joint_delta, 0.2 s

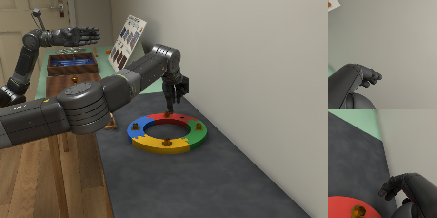R joints 124 27 -93 55 109 -59 -23, 757 -139 863, 12 0 -99, 67 74 8, 63, tips 15 8 124, 23 85 125, 6 85 125, -10 40 66, -21 39 59. L joints 66 45 -1 121 70 -55 99, 568 203 1072, 29 -95 9, -96 -29 -1, 96, tips 15 12 123, 21 -106 124, 4 -106 125, -13 -107 122, -28 -104 102. Torso joints 79. Camera 244 -996 1255, 45 81 -38, 87 -49 0

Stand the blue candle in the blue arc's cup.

R500500500500500500500501t499489501i495514501m499467480r500500500l500500500
